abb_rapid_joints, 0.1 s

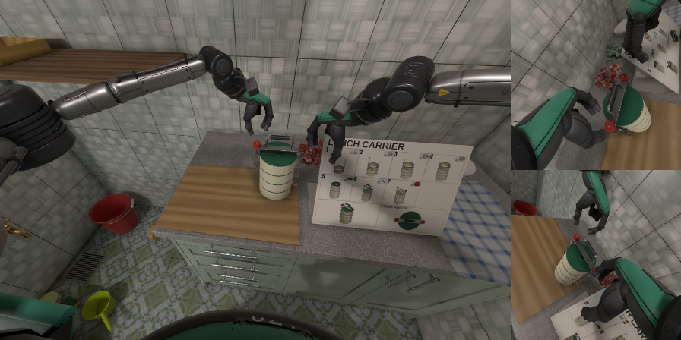R joints 122 49 -122 113 -94 44 -145, 478 -105 1204, 0 -1 -100, 85 53 0, 63, tips 16 6 124, 24 85 125, 6 83 125, -10 40 66, -21 39 59. L joints 88 38 -83 86 85 -58 6, 567 74 1196, 0 -1 -100, -73 68 -1, 36, tips 15 -21 124, 24 -72 125, 7 -72 125, -10 -40 66, -22 -39 59. Torso joints 443. Base. Head 8 45. Camera 81 13 1505, 70 10 -71, 14 -99 0
T_ROB_R: MoveAbsJ [122.0,49.1,-121.5,113.1,-94.1,44.3,-145.2], vmax, fine, tool0;
T_ROB_R: g_MoveTo 62.6;
T_ROB_R: Set_thumb [15.5,6.4,124.3];
T_ROB_R: Set_index [23.5,84.7,125.5];
T_ROB_R: Set_middle [5.9,83.2,125.0];
T_ROB_R: Set_ring [-10.0,39.9,66.3];
T_ROB_R: Set_little [-20.9,38.9,59.4];
T_ROB_L: MoveAbsJ [87.8,38.0,-83.4,85.7,84.9,-57.8,5.5], vmax, fine, tool0;
T_ROB_L: g_MoveTo 35.7;
T_ROB_L: Set_thumb [14.5,-21.2,124.5];
T_ROB_L: Set_index [23.7,-72.0,125.2];
T_ROB_L: Set_middle [6.7,-71.9,125.3];
T_ROB_L: Set_ring [-10.0,-40.2,65.8];
T_ROB_L: Set_little [-21.6,-39.4,59.2];
Set_torso [443.4];
Set_base [0.0,0.0,0.0];
Set_head [8.1,44.9];

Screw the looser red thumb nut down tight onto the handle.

T_ROB_R: MoveAbsJ [117.8,43.3,-119.0,103.8,-89.4,42.8,-152.5], vmax, fine, tool0;
T_ROB_R: g_MoveTo 52.7;
T_ROB_R: Set_thumb [15.0,12.8,124.3];
T_ROB_R: Set_index [23.5,80.3,125.5];
T_ROB_R: Set_middle [5.9,79.1,125.0];
T_ROB_R: Set_ring [-10.0,40.0,66.7];
T_ROB_R: Set_little [-21.2,39.0,60.1];
T_ROB_L: MoveAbsJ [85.9,38.2,-83.7,85.4,84.5,-56.4,4.4], vmax, fine, tool0;
T_ROB_L: g_MoveTo 35.9;
T_ROB_L: Set_thumb [14.7,-20.9,124.5];
T_ROB_L: Set_index [23.6,-72.1,125.1];
T_ROB_L: Set_middle [6.6,-71.2,125.3];
T_ROB_L: Set_ring [-10.0,-40.1,65.8];
T_ROB_L: Set_little [-21.3,-39.5,58.6];
